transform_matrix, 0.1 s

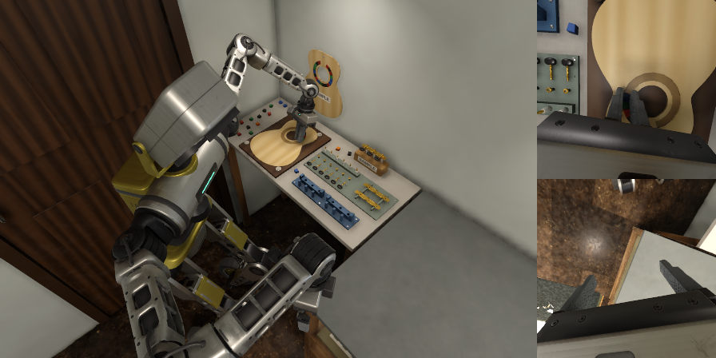R 428 -183 221, 0 0 -100, 0 100 0, 110. L 214 520 29, -13 -30 -95, -75 65 -10, 13. Base. Camera 476 -446 950, -26 60 -76, 95 31 -8
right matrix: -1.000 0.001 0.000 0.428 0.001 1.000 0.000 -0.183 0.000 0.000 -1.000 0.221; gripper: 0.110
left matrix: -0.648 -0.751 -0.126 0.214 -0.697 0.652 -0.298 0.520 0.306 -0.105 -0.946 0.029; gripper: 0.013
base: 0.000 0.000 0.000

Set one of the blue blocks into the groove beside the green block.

left matrix: -0.649 -0.751 -0.127 0.214 -0.697 0.653 -0.297 0.520 0.306 -0.104 -0.946 0.023; gripper: 0.000
